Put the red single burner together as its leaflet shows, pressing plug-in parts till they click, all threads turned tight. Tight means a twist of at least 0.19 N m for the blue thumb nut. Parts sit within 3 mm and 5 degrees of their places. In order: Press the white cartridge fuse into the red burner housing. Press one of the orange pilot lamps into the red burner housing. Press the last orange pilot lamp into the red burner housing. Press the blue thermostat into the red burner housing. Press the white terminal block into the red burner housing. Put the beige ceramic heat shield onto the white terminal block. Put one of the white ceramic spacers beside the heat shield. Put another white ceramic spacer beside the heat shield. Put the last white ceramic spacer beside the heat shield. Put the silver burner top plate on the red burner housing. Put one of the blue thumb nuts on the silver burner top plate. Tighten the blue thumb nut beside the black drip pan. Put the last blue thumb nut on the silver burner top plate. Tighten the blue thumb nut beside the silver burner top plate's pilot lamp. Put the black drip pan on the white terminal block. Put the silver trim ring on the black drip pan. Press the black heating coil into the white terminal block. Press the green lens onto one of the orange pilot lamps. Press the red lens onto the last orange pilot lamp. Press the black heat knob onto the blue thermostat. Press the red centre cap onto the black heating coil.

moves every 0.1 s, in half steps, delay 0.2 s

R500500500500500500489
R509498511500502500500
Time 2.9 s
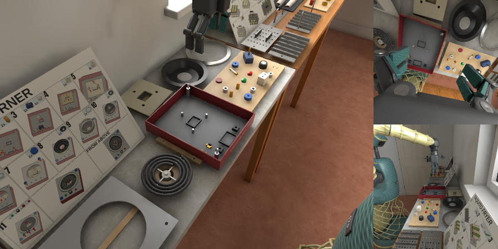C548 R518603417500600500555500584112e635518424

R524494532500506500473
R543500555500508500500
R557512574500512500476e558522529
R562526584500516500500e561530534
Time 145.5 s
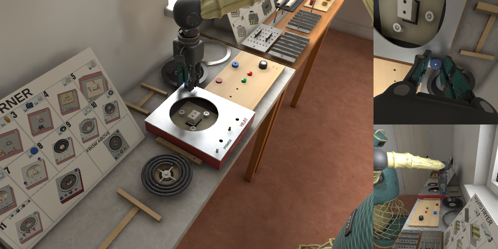C548 R506648428500600500409500542032e621564454

R502500499500400500483e504526512
R499500498500458500500
R500500500500540500500
R500500500500590500500e500478490
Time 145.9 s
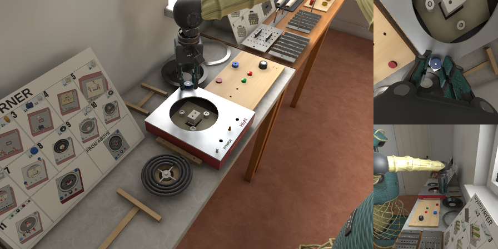C548 R506648428500600500402500481024e621568456

R499500498500604500500
R499500498500604500500e499476488
R499500498502604499490
R499500498502604499500e496474488
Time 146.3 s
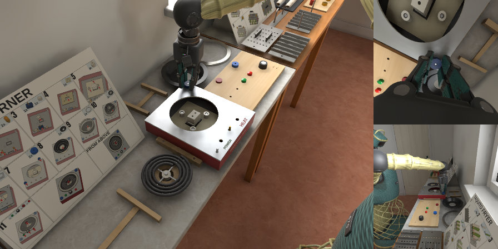C548 R506648428500600500410500543022e621565454

R499500498502604499500
R499500498500602500500e496472485
R499500498500604500500
R499500498502604499500e494468482
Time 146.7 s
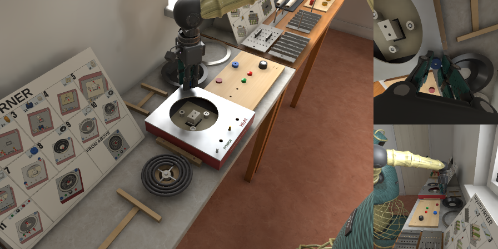C548 R506648429500600500465500594022e620559451

R499500498502602499500
R499500498500604500500e491468479
R499500498500604500500
R499500498500602500500e489464473
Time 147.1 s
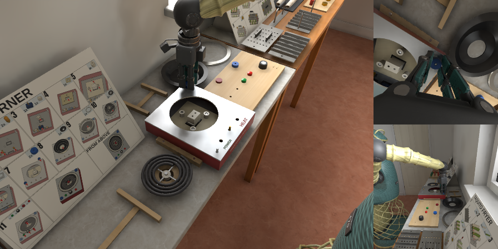C548 R506648429500600500540500592022e619552447

R499500498502604499500
R498500497500604497500e484462469
R499500496499604498500
R499500496499604498500e482458463
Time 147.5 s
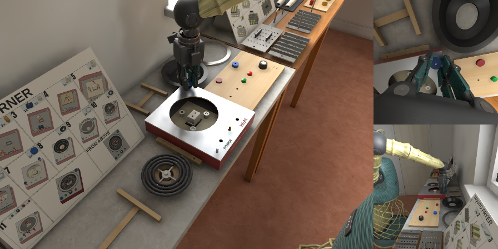C548 R506648429500600500596500529022e616542440

R499500496502604499500e479458460
R498500497502576499500
R498500497500534500500
hold
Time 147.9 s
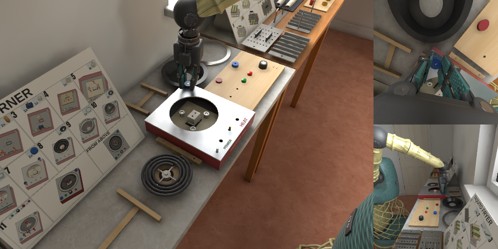C548 R506648429500600501594500467022e613535434

hold
hold
R499500498500500500500
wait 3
R500500500
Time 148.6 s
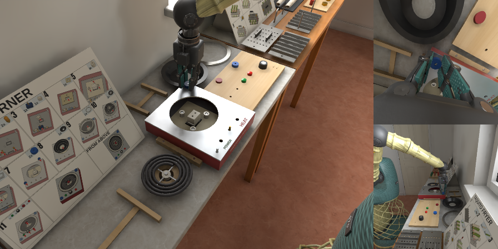C548 R506648429500600500592500460022e612534432

hold
hold
hold
R499500498500500500513
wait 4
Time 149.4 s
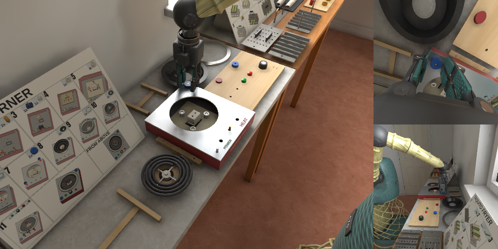C548 R506648429500600500592500460035e612534432

hold
R504474502
R510450507
R532444528498492501500e554494514
R554456554499482498500e577508531
R568476572499476498500e585518538
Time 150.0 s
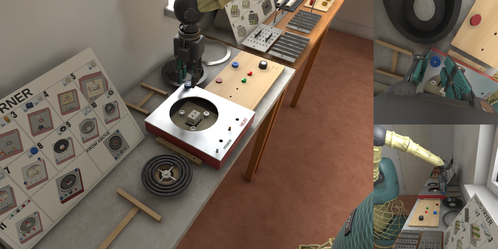C548 R507643430500600501592500460035e615531431

R572488574500472500500e584524537
R573496572500470500500e584530537
R576500575500470500503e582532535
R574502577500472500500e580534532
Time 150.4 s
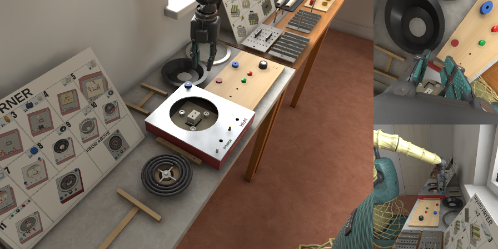C548 R520637443500600500597500476035e632535439

R574504574502470499500e578538529
R573508572502470499500e575542525
R570518572502474499500e568544523
R560536562500478497500e553544523
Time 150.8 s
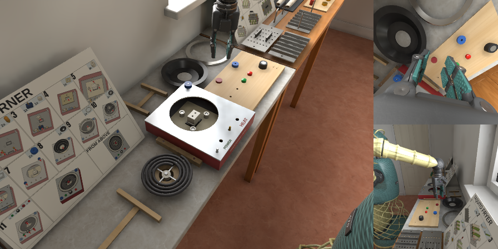C548 R536637459499600499600501498038e651543446

R547550547500480497500
R526546528502486499500
R511534511500494500500
R504522502
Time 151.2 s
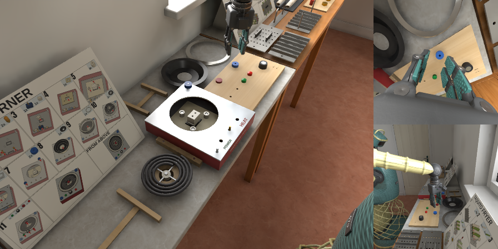C548 R549644473500600499599500516038e663552451

R502514499
R499506498
hold
hold
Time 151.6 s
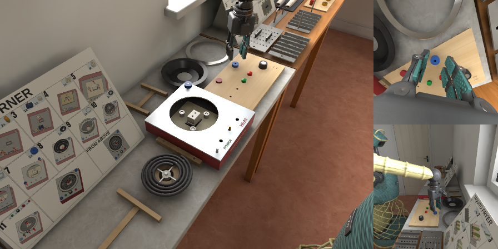C548 R551650474500600499598500518038e663554452

hold
hold
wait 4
R502514493503498500500
R503528488503496500500
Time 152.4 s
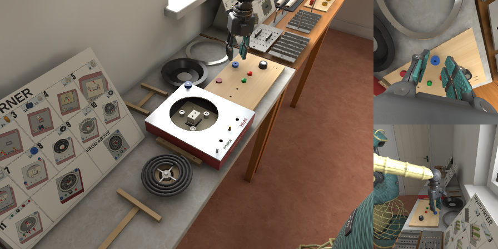C548 R551650474500600499598500518038e663554452

R501534489e498512507
R499530496e495512506
R500522497e496510505
R500514497
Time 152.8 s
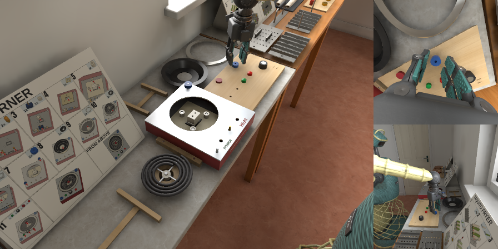C548 R551656473500600500598500520038e662556453

R500508497
hold
R500500500
R500500500500500500477
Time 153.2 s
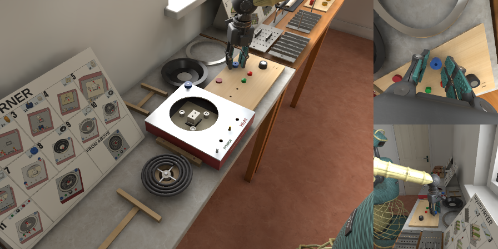C548 R551659472500600500598500520038e662557454

hold
hold
hold
hold
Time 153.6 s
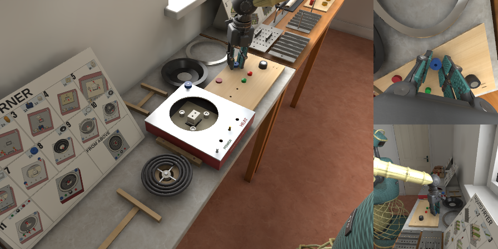C548 R551659472500600500598500520023e662557454

hold
R499470496500496500490
R498440491500490500500
R494416472502482499500e515476486
R488414451502476499500
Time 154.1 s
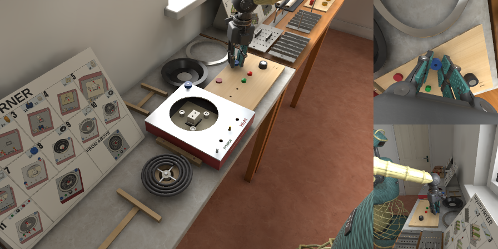C548 R551655472500600500598500522022e663556453

R482428428500470500500
R477448411499468498500e491472485
R475470398499466498500e479476489
R473486392499464498500e473478491
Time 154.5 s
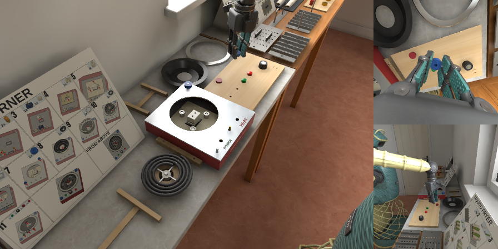C548 R548639460499600501592500540022e665550450

R473494392500462500500e467480490
R474498394498462501500e463482491
R474498394497462500500e460480490
R474498394497462500500e454480490
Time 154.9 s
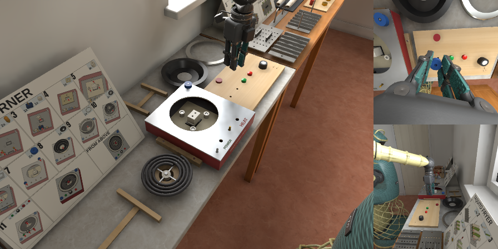C548 R543636438500600502578499563022e659545447

R474498394500462500500e452482487
R474496394498462501500e448480485
R474498394497462500500e442480484
R472498395497464500500e438480482
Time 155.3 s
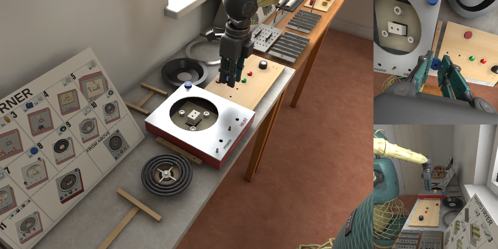C548 R537635416500600502557499582022e649540444

R473498392498464501500e435482477
R473498390498464501500e430482475
R473498390500466500500e427482471
R473498392497468500500e427482468
